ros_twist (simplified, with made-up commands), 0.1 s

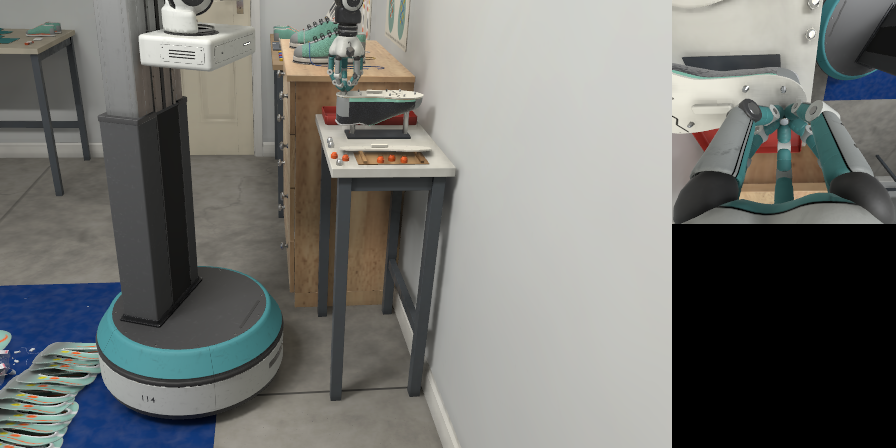R 442 257 971, 0 0 -100, -81 58 0, 12, tips 0 -13 145, 13 -4 146, 8 12 146, -8 12 146, -13 -4 146. Camera 830 -1531 1379, -20 88 -43, 97 23 3

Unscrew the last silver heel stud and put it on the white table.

twist: {linear: {x: 0.000, y: 0.000, z: 0.000}, angular: {x: -0.01, y: 0.02, z: 1.66}}
gripper: {position: 0.000}
thumb: {thumb_x: 0.000, thumb_y: 0.000, thumb_z: 0.000}
index: {index_x: 0.004, index_y: -0.011, index_z: -0.001}
middle: {middle_x: 0.000, middle_y: 0.000, middle_z: 0.000}
ring: {ring_x: 0.006, ring_y: 0.002, ring_z: -0.012}
little: {little_x: 0.000, little_y: 0.000, little_z: 0.000}
